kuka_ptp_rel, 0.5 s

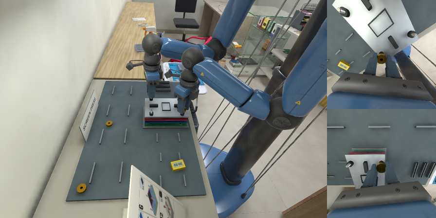R joints -21 9 99 0 -107 -169, 461 -67 120, 1 0 -100, 19 -98 0, 26. L joints -37 -7 116 0 -109 169, 324 32 116, 0 0 -100, -74 -67 0, 26. Torso joints 790. Base. Camera 470 555 593, -9 -73 -68, -100 6 6

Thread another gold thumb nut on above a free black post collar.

R: PTP_REL {A1 0.18, A2 0.60, A3 -0.83, A4 0.03, A5 0.21, A6 -0.17}
R: GRIP(16.0)
L: PTP_REL {A1 0.00, A2 0.09, A3 -0.11, A4 0.00, A5 -0.01, A6 0.00}
L: GRIP(16.6)
